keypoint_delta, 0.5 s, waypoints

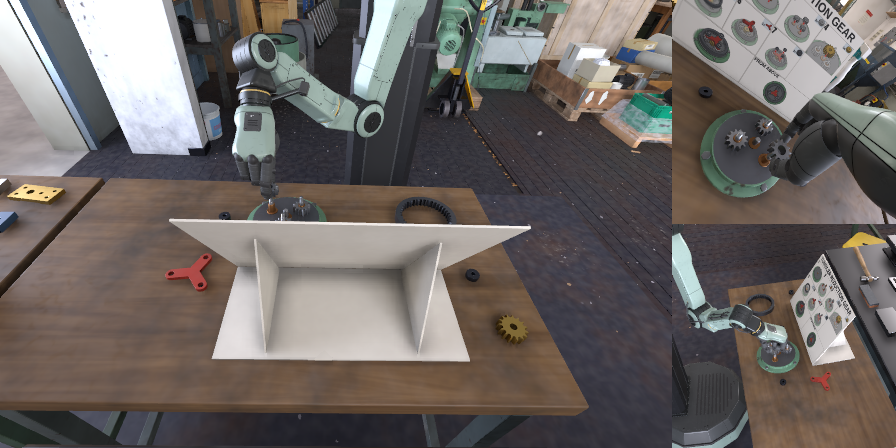R -134 414 571, 0 100 0, 0 0 -100, 19, tips 20 29 148, 20 81 150, 8 54 76, -14 51 67. Base. Camera 511, 2 68 74, 100 -4 0

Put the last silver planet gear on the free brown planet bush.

R501521500499501486499501515t502515496i502485496m500500500r500500501 B500500500
